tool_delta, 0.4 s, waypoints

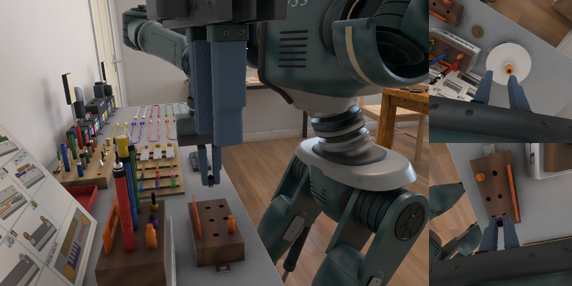R -19 242 550, -1 100 2, -99 0 -17, 11. L -1 63 245, -2 100 1, 41 1 -91, 27. Base. Camera 354, -1 30 95, 100 5 0

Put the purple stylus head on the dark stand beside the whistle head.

R525478547500501501489 L500500500501500500500 B500500500
